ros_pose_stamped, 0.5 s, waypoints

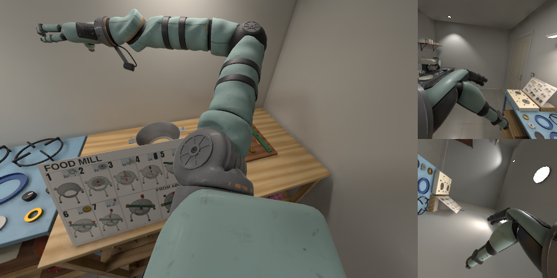R 484 -495 518, 86 -35 -37, 49 78 40, 81, tips 13 -10 103, 18 89 104, 3 90 105. L 389 248 586, 70 -47 -54, -68 -69 -27, 81, tips 13 10 103, 18 -89 104, 3 -89 105. Base. Head -80 43. Camera 22 -83 626, 10 -72 -69, -98 -17 3
right_pose: {position: {x: 0.4843, y: -0.4953, z: 0.5180}, orientation: {x: 0.334, y: 0.756, z: 0.016, w: 0.563}}
right_gripper: {position: 0.0806}
right_thumb: {thumb_x: 0.0126, thumb_y: -0.0104, thumb_z: 0.1033}
right_index: {index_x: 0.0178, index_y: 0.0891, index_z: 0.1042}
right_middle: {middle_x: 0.0035, middle_y: 0.0897, middle_z: 0.1052}
left_pose: {position: {x: 0.3894, y: 0.2485, z: 0.5855}, orientation: {x: 0.787, y: -0.392, z: 0.473, w: 0.062}}
left_gripper: {position: 0.0806}
left_thumb: {thumb_x: 0.0127, thumb_y: 0.0103, thumb_z: 0.1033}
left_index: {index_x: 0.0178, index_y: -0.0890, index_z: 0.1043}
left_middle: {middle_x: 0.0034, middle_y: -0.0895, middle_z: 0.1053}
base: {forward: 0.0000, left: 0.0000, turn_left: 0.000}
head: {pan: -1.397, tilt: 0.754}

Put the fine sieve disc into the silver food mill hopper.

right_pose: {position: {x: 0.4091, y: -0.6276, z: 0.5309}, orientation: {x: 0.662, y: 0.578, z: -0.002, w: 0.478}}
right_thumb: {thumb_x: 0.0126, thumb_y: -0.0103, thumb_z: 0.1033}
right_index: {index_x: 0.0178, index_y: 0.0890, index_z: 0.1043}
right_middle: {middle_x: 0.0034, middle_y: 0.0896, middle_z: 0.1053}
left_pose: {position: {x: 0.3892, y: 0.2497, z: 0.5854}, orientation: {x: 0.787, y: -0.390, z: 0.473, w: 0.063}}
base: {forward: -0.0006, left: -0.0003, turn_left: 0.000}
